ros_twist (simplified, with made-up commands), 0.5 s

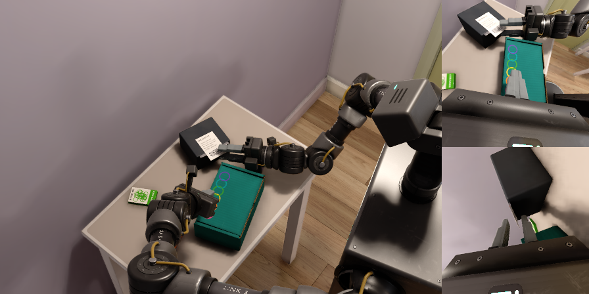R 568 -254 78, 97 21 -14, -16 10 -98, 26. L 520 -68 152, -7 -71 -70, -100 5 4, 0. Base. Camera 125 661 1558, 25 -51 -82, -90 -43 -1

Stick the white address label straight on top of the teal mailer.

right_twist: {linear: {x: 0.000, y: -0.001, z: 0.000}, angular: {x: 0.00, y: 0.00, z: 0.00}}
right_gripper: {position: 0.012}
left_twist: {linear: {x: 0.000, y: 0.000, z: 0.000}, angular: {x: 0.00, y: 0.00, z: 0.00}}
left_gripper: {position: 0.000}
cmd_vel: {linear: {x: 0.000, y: 0.000}, angular: {z: 0.000}}
